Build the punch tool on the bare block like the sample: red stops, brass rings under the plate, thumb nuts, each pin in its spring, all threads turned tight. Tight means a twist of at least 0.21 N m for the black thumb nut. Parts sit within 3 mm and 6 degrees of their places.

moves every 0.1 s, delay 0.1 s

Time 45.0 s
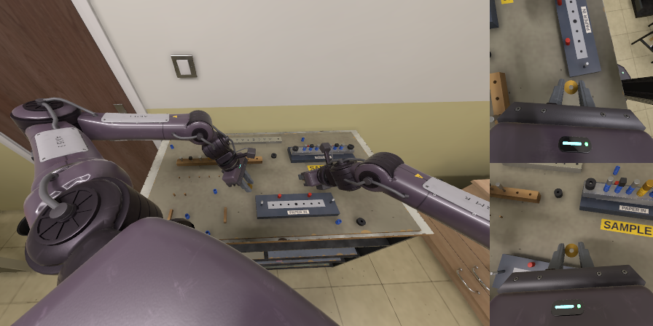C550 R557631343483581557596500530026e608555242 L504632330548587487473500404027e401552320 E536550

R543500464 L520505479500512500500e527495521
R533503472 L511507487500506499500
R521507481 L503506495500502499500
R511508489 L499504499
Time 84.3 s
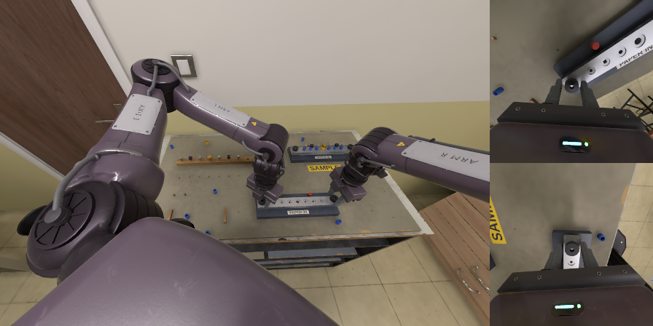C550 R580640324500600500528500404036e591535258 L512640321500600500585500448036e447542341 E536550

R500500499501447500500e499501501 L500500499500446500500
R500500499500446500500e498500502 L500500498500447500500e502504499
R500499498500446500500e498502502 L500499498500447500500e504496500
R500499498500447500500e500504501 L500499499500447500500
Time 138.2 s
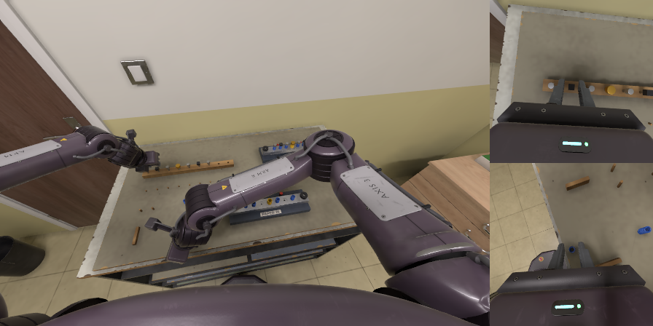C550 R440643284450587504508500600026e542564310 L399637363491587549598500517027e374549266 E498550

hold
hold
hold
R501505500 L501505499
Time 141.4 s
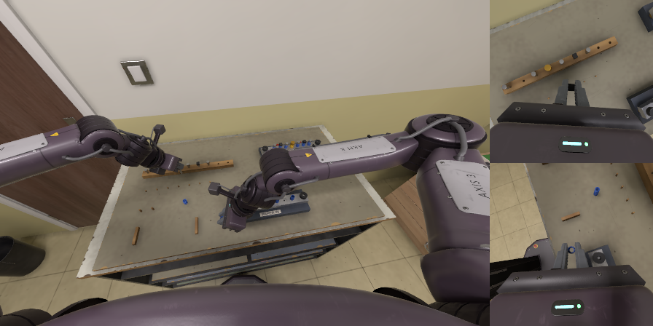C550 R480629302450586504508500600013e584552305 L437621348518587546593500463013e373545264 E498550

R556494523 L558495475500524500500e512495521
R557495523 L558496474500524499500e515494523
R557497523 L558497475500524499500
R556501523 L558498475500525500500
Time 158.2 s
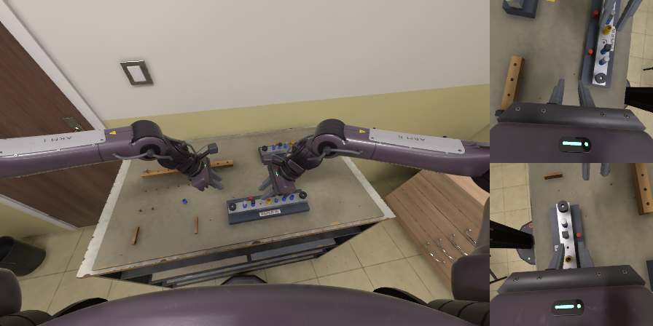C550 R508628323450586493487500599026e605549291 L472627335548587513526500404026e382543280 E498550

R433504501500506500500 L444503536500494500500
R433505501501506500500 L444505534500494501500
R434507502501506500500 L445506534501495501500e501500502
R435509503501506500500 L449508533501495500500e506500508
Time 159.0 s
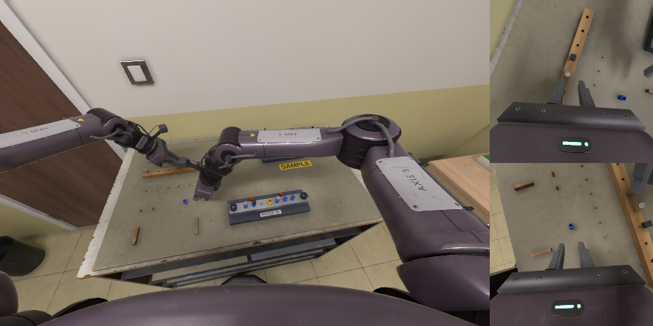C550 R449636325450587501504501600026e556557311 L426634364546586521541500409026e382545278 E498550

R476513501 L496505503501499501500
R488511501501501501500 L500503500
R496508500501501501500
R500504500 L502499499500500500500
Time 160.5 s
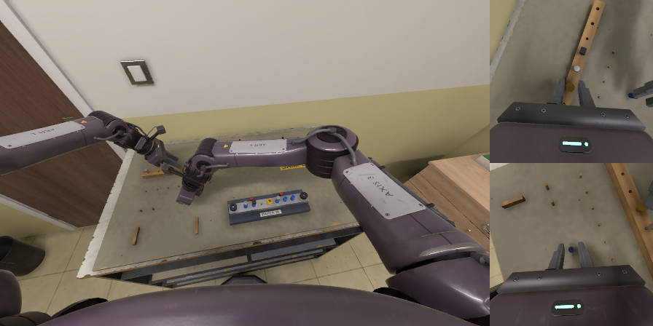C550 R436643326450587504508500600026e542562310 L423637366545587522542500409026e383546280 E498550

R501511498 L501510500
R501513499 L501511499
R501510499 L500509499
R501507498 L500505499
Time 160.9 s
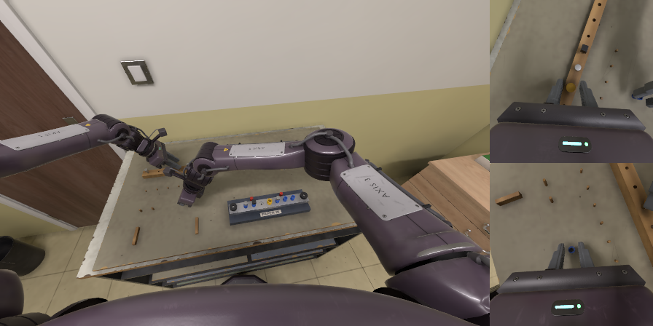C550 R436647326450587504508500600026e541564309 L423641366545587521542500409033e384548281 E498550

R502503499 L501502498
R502501499 L501501498
hold
hold
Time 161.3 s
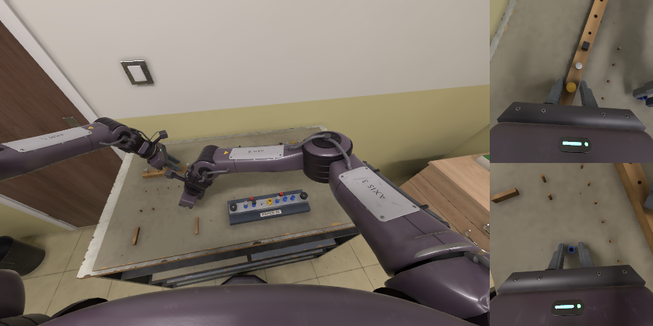C550 R436649326450587504508500600026e541565309 L423643366545587521542500409033e384549281 E498550

hold
R501499499500500500474
hold
hold
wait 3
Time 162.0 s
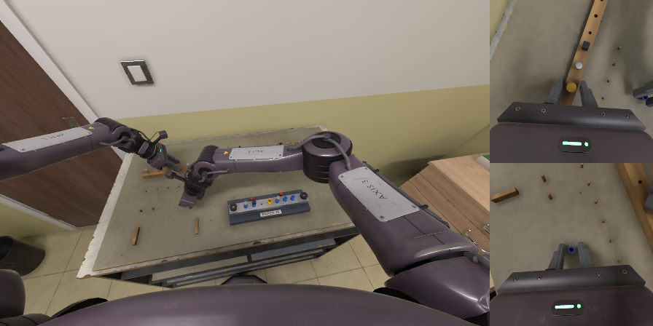C550 R436649326450587504508500600019e541565309 L423643366545587521542500409033e384549281 E498550

hold
hold
R501492499
R502481499
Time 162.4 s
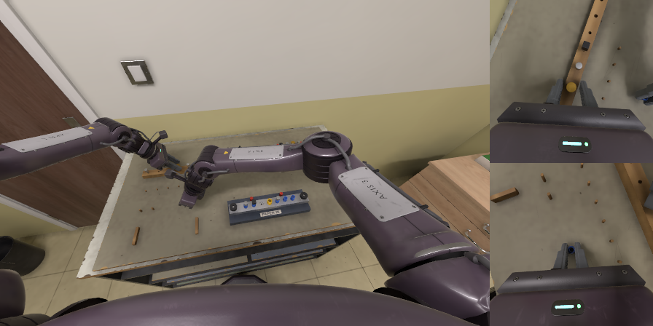C550 R436649326450587504508500600013e541565309 L423643366545587521542500409033e384549281 E498550

R510472498
R523466496
R537464496
R548465495
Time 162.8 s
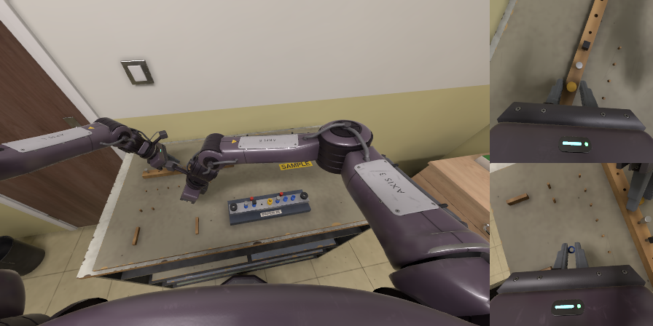C550 R443636325450587505509499600013e548559311 L423643366545587521542500409033e384549281 E498550

R553469495
R555473494
R556477494
R557480494
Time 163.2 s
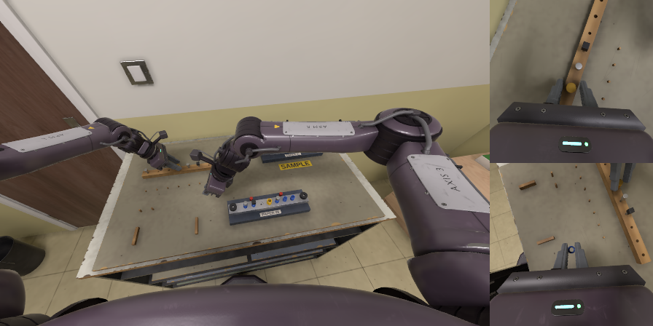C550 R466623323450586505509499600013e570552310 L423643366545587521542500409033e383549281 E498550

R559485494e554490477 L501499499
R561490493e552492471
R561500493e548498467
R558512494
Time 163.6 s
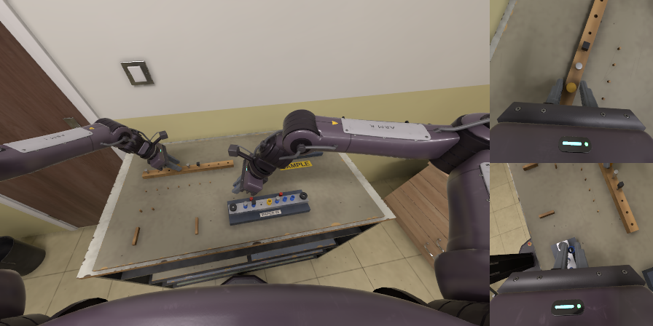C550 R492618321450586505509499600013e595547299 L423643366545587521542500409033e383549281 E498550

R548523495
R533533496
R518532498
R507526499
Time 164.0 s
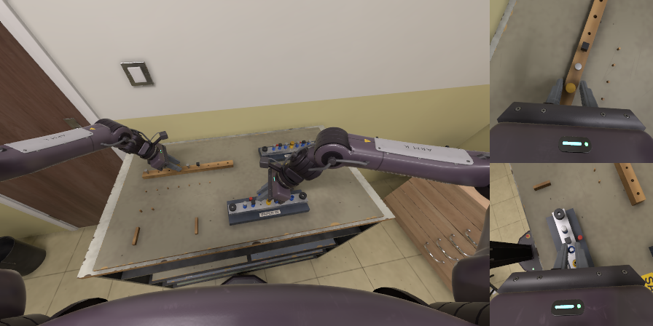C550 R509630320450586504508500600013e609552286 L422643367545587521542500409033e383549282 E498550

R502518499
R500509498
R501504499
hold
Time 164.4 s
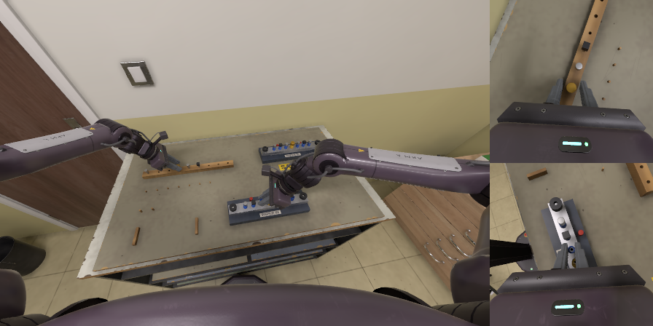C550 R511637320450587504508500600013e610556285 L423644367545587521542500409033e383549281 E498550

hold
R500499499
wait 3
R500499499
hold
hold
R501501499
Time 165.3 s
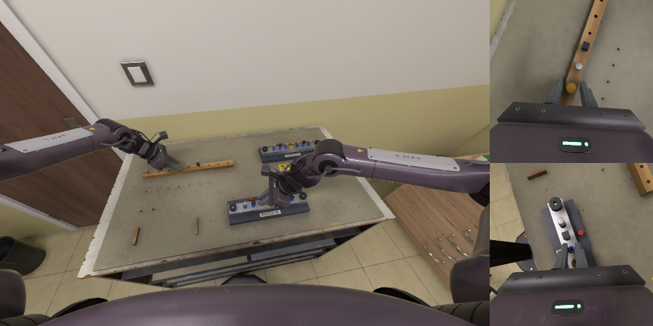C550 R510637320450587504508500600013e610556286 L423643367545587521542500409033e383549281 E498550

R501504498
R501505498
R500504499
R500503499
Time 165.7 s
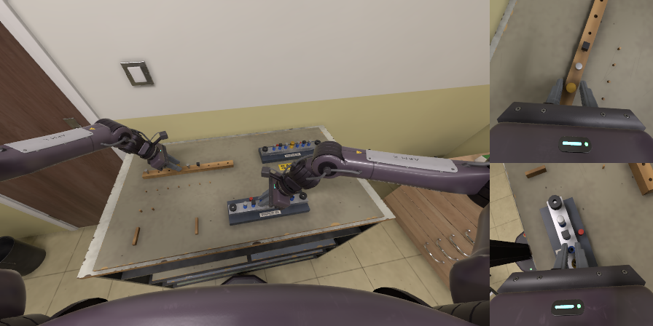C550 R511638320450587504508500600013e610556286 L423643367545587521542500409033e383549281 E498550

R501502498
hold
hold
R501500498
R501498497
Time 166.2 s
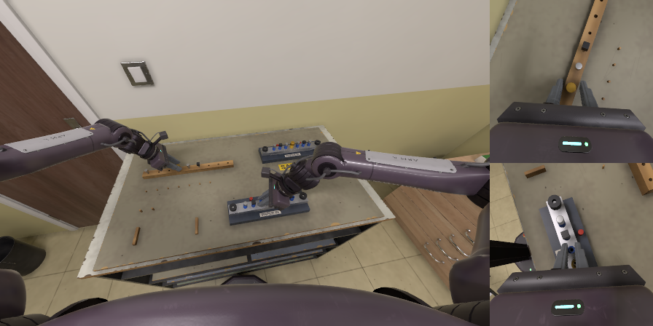C550 R510639320450586505508499600013e610557286 L423644367545587521542500409033e383549282 E498550

R501499497
R501500498
R501501499
R501501499
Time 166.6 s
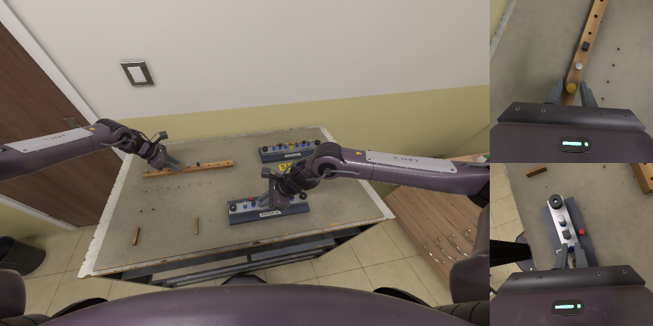C550 R511639319450587504508500600013e610557285 L423643367545587521542500409033e383549281 E498550

hold
hold
R500499500
R500498500
hold
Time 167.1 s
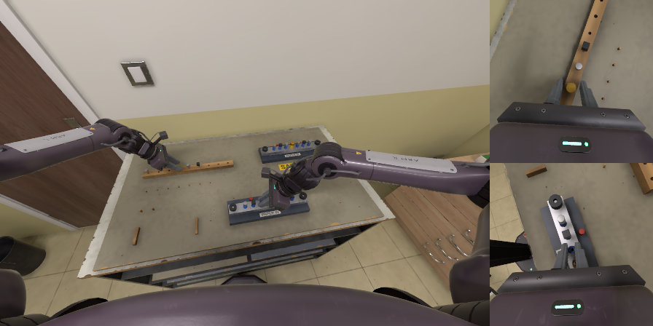C550 R511639320450587504508500600013e610557286 L423644367545587521542500409033e383549282 E498550

R501500499
R501502499
hold
hold
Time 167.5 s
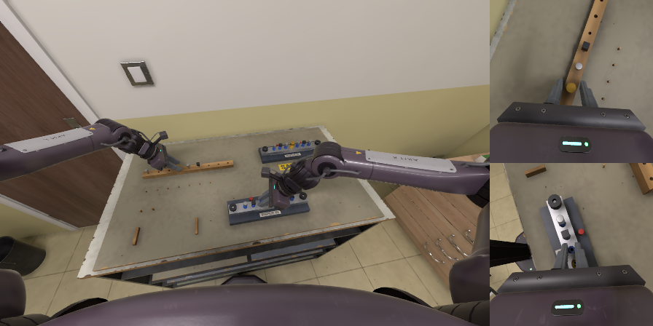C550 R511639320450587504508500600013e610557286 L423643367545587521542500409033e383549281 E498550

R500500499
hold
hold
R501499498500500500514 L501499499500500500467
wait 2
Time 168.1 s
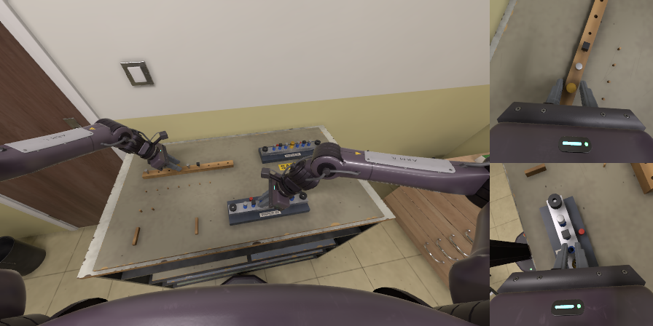C550 R510639320450587504508500600013e610557286 L423643367545587521542500409033e383549282 E498550

L500499498
hold
hold
R501498499 L500497499
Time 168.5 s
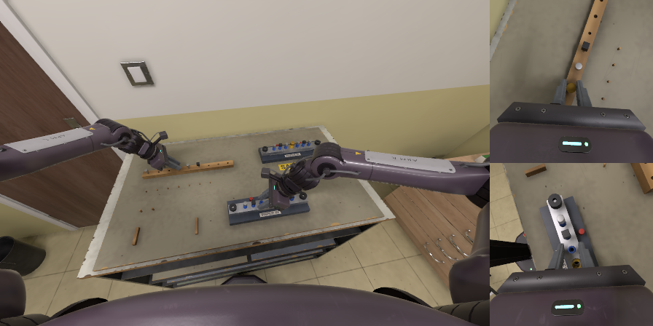C550 R510639320450587504508500600027e610557286 L423643367545587521542500409019e383549281 E498550

R501488499 L500486499
R504477500500501500500 L503474498
R519473504500507500500 L513465493
R535473508500512499500 L525463487
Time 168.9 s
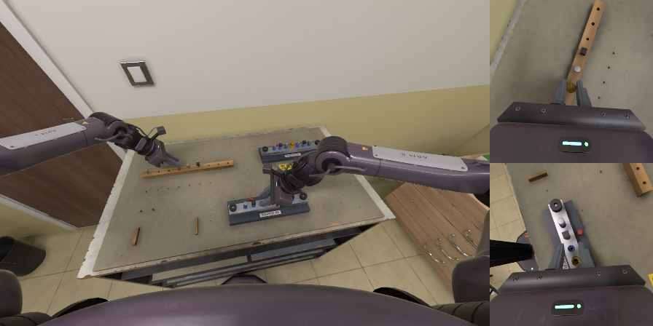C550 R512633320450587505510500599027e611555284 L424636366545587522543500410019e383547280 E498550

R548477511500516499500 L542469479
R555483513500518499500 L555479474
R558488514499519498500 L559486473
R558490515499520498500 L559490473
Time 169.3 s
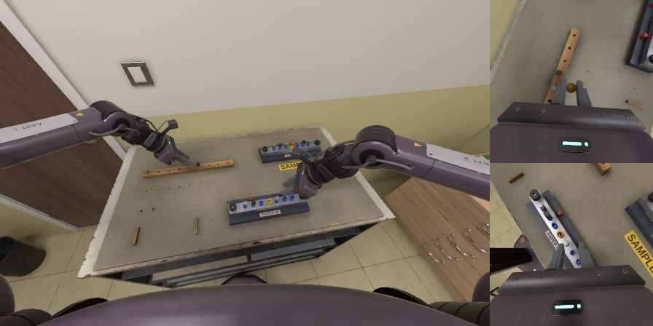C550 R534624326455587517535500594027e621552269 L443624357545587522543501410019e380543276 E498550

R557492516499520498500 L559492473
R557493515499520498500 L559493472e514495516
R558495514499519499500 L559495471e519494520
R558496514499520499500 L558495471
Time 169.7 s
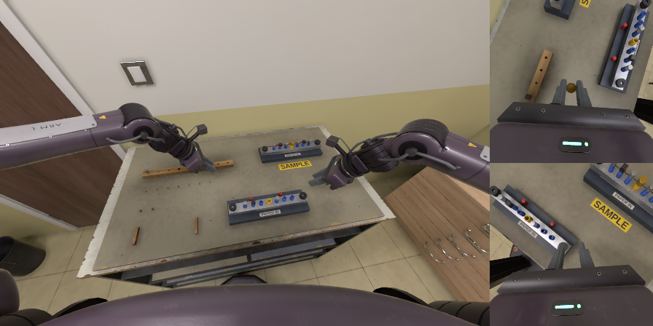C550 R560620333464589528562500578027e626551254 L469621346545587521543500410019e383541281 E498550

R558497515499520498500 L559496472
R557499514499519498500 L559498472
R550500513499517499500 L558500472
R542502510499515499500 L556501473e543498527
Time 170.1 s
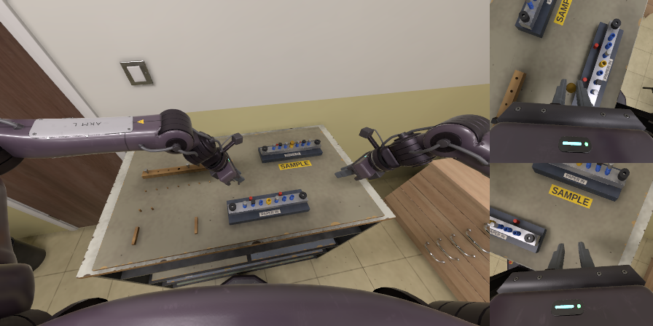C550 R585619340475590536583501556027e627551246 L496619333545587521542500409019e395540292 E498550

R530504507499511498500 L550502475
R520504504500507499500 L542504478
R509503502500504499500 L529506485
R503502499500502499500 L517508491
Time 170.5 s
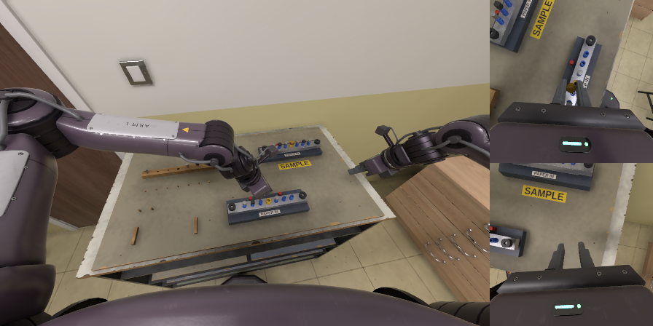C550 R598621343481591538590500543027e627551245 L517621323545587521542500409019e412539302 E498550

R499501499 L506507495
L500505497
R498499499500500500500 L499502499
hold
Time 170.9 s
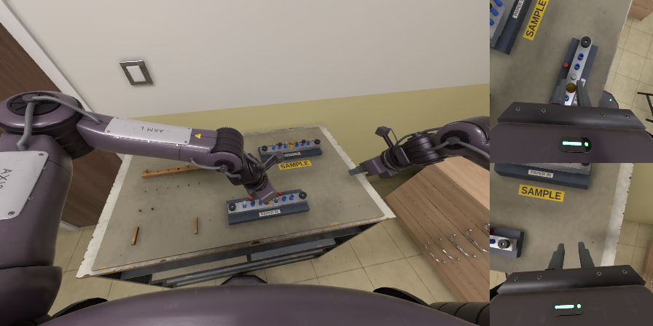C550 R598622344482591538591500543027e627551245 L520624322545587521542500409019e417542304 E498550

hold
hold
hold
hold
L497499499
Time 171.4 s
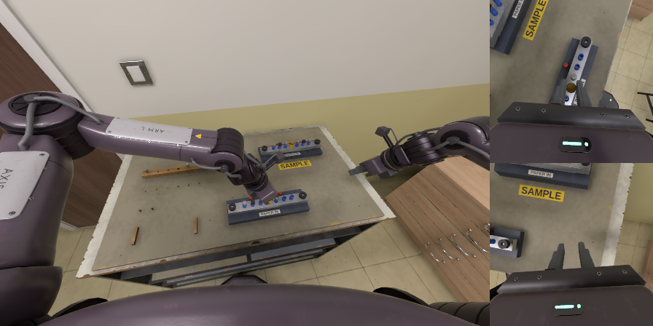C550 R598622344482591538591500542027e627551245 L520624322545587521542500409019e417542304 E498550

R498498499 L496499499
hold
hold
hold
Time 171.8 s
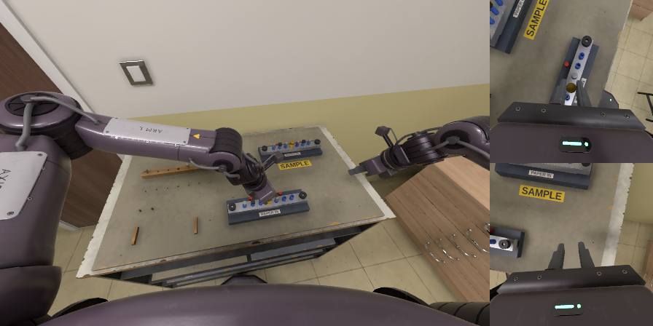C550 R598621344482591538591500542027e627551245 L520624322545587521542500409019e417542304 E498550

L500502499
L500506499
L499509498
L499510498
R498499498 L499510499
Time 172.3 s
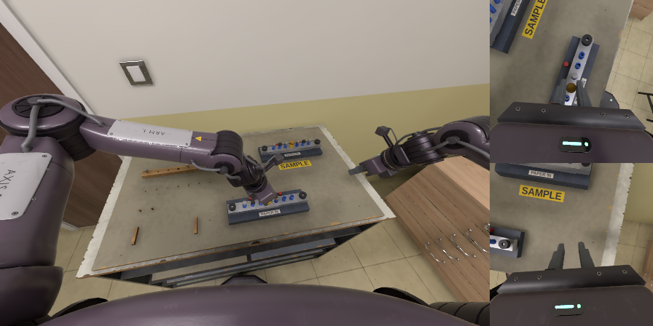C550 R598621344482591538591500542027e627551245 L520627322545587521542500409019e417543304 E498550

L499510499
L499509499
R499499499 L499507499
L499503499
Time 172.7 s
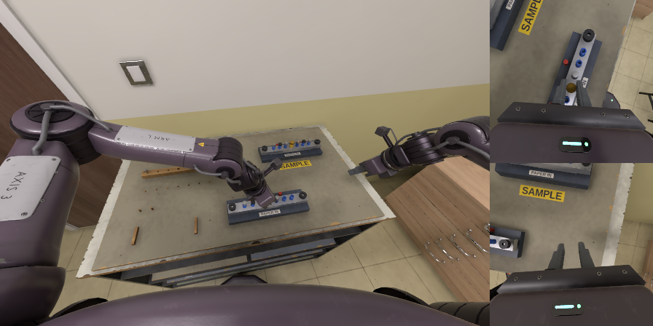C550 R598621343482591538591500542027e627551245 L520632322545587521542500409019e418546305 E498550

L499500499
hold
hold
L499502499
L499504499
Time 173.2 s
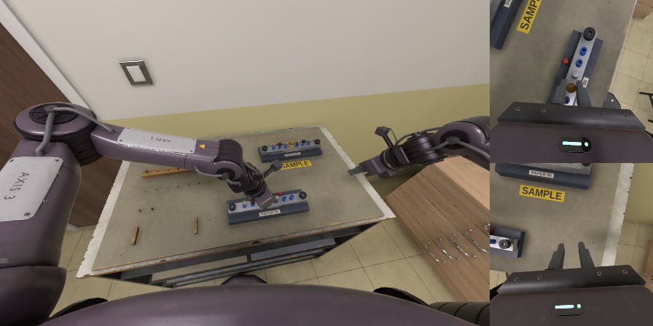C550 R598621344482591538591500542027e627551245 L520633322545587521542500409019e418547305 E498550

L499504499
hold
hold
L499500498
hold
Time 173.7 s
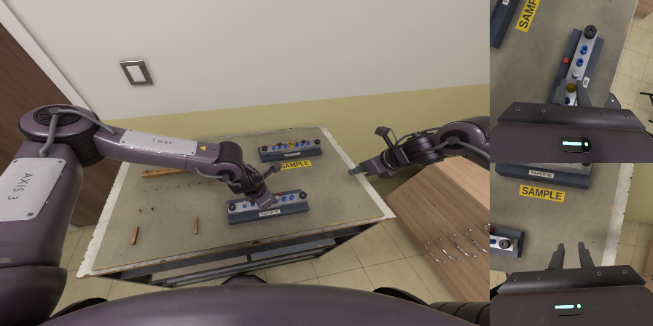C550 R598621344482591538591500542027e627551245 L520634322545587521542500409019e418548305 E498550

hold
L499499499500500500514
hold
hold
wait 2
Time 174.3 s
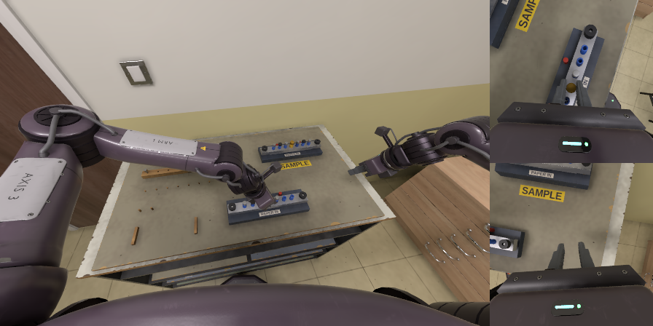C550 R598621344482591538591500542027e627551245 L520635322545587521542500409020e418548305 E498550

hold
L498497499
L495489501
L489481505500501500500
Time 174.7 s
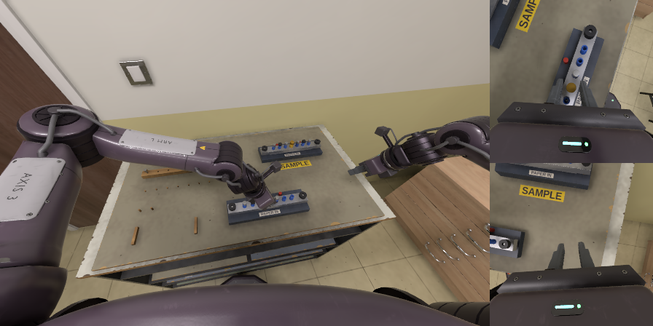C550 R598621344482591538591500542027e627551245 L520634322545587521542500409033e418548305 E498550

L474482516500503500500
L458489525500504500500
L447495532500505499500
L443498534500505499500e464495479
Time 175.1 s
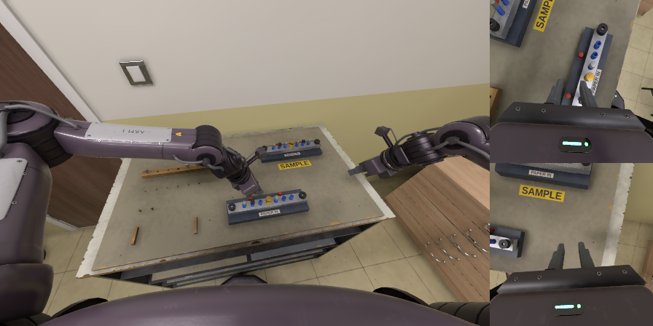C550 R597621344482591538591500542027e627551245 L506627331546587519538500408033e407543301 E498550

L442500535500505500500
L444501535500506501500
L444503535500506501500
L443504535500506500500
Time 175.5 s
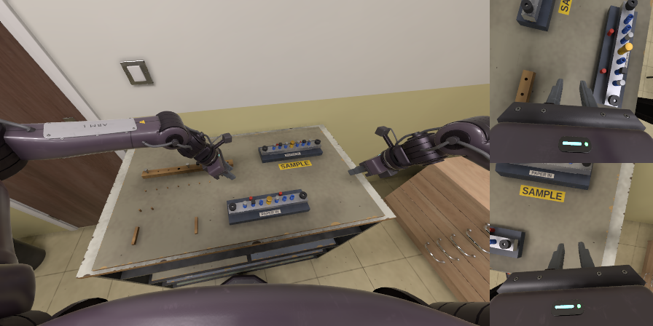C550 R598621344482591538591500542027e627551245 L481628347548587515530500405033e394542292 E498550

L442506534500505500500
L444508534500505500500
L450509530500505500500
L459510524501504500500
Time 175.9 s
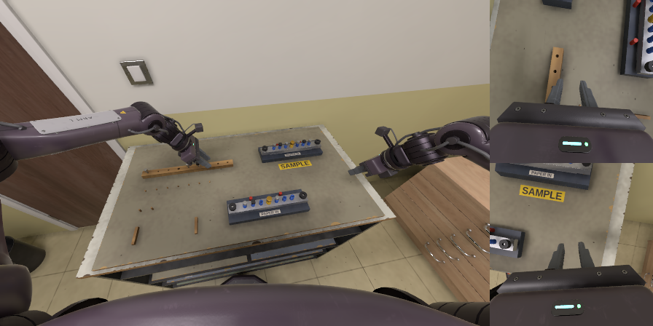C550 R598621343482591538591500542027e628551245 L456631363549587510522499402033e391543289 E498550

L471510518501503500500
L481510511
L490508504
L496505501
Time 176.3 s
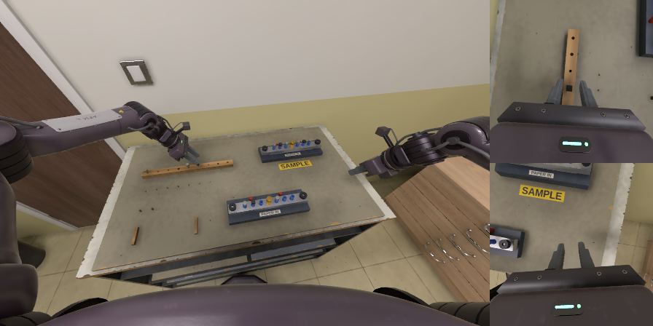C550 R598621343482591538591500542027e627551244 L444636370550586509518500402033e394545292 E498550

hold
hold
hold
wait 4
L500505499500501500495
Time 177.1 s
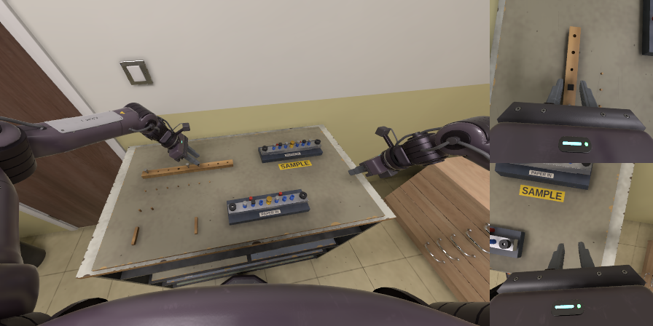C550 R598621343482591538591500542027e627551244 L444637370549587509518500402033e395546292 E498550

L500511499
L500512498
L499509499
L499506499
